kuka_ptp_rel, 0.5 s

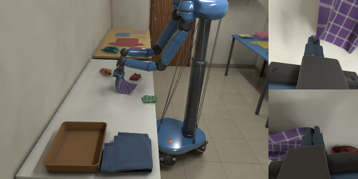R joints -19 24 72 -4 -85 13, 607 -55 94, 22 0 -97, 9 -100 2, 7. L joints -4 20 79 7 -85 -87, 607 152 94, 23 -14 -96, -97 -1 -23, 2. Torso joints 762. Base. Camera 394 1942 950, 3 -89 -45, -100 -4 2

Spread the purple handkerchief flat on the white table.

R: PTP_REL {A1 1.17, A2 7.59, A3 -18.26, A4 0.79, A5 8.82, A6 -0.35}
R: GRIP(5.3)
L: PTP_REL {A1 0.25, A2 7.10, A3 -16.74, A4 0.30, A5 7.26, A6 -1.25}
L: GRIP(0.0)
